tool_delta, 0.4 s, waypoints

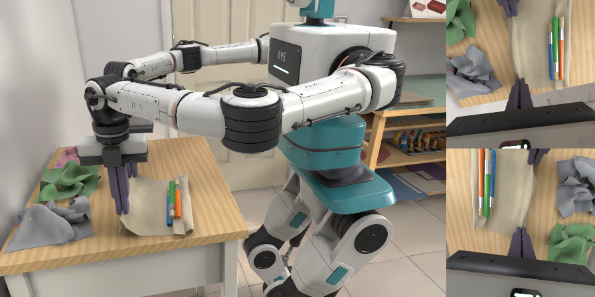R -241 418 770, 0 100 0, -99 0 -15, 2. L -220 416 602, 0 100 0, 99 0 15, 2. Base. Camera 1270, 0 41 91, 100 0 0

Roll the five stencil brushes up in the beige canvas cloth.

R500478470501500499498 L500523467499500500498 B500500500
